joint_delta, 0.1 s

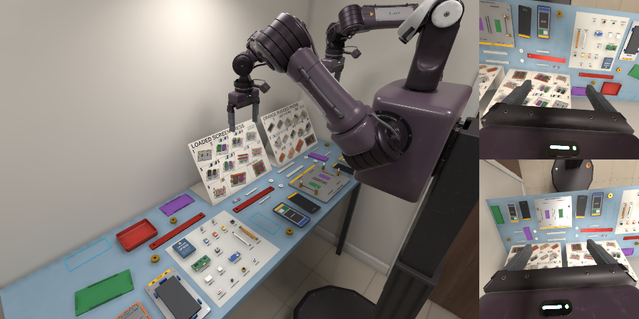R joints -14 146 47 111 -80 56 148, 396 -202 485, 0 0 -100, 0 100 0, 110. L joints 141 22 -131 88 -75 46 145, 522 168 411, 0 0 -100, 0 100 0, 110. Torso joints 848. Base. Camera -74 798 774, 60 -61 -51, -72 -70 -1

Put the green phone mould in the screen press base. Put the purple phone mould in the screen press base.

R499501500499500500500500 L500500500499500500499500 B527550535
